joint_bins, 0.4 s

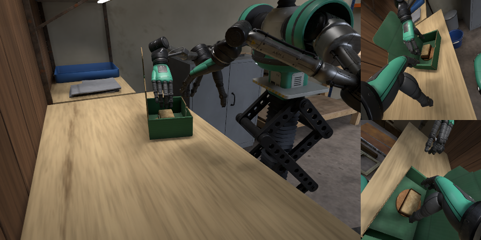R joints 63 15 -52 78 76 -79 -41, 524 48 943, 0 1 -100, 3 100 1, 96, tips 15 -11 123, 21 104 125, 4 105 125, -13 104 122, -28 103 103. L joints 23 66 -7 122 88 -77 -20, 430 241 1008, 0 0 -100, -57 82 0, 96, tips 15 17 120, 21 -110 122, 4 -112 122, -12 -112 118, -28 -110 99. Torso joints 275. Base. Camera 642 912 1241, -18 -90 -40, -98 20 -1

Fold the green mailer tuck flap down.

129 128 129 129 128 126 130 255 128 128 128 128 128 128 128 128 128 128 128 128 128 128 128 128 128 128 128 128 128 128 255 128 128 128 129 126 128 128 128 128 128 129 128 128 128 128 128 128 128 128
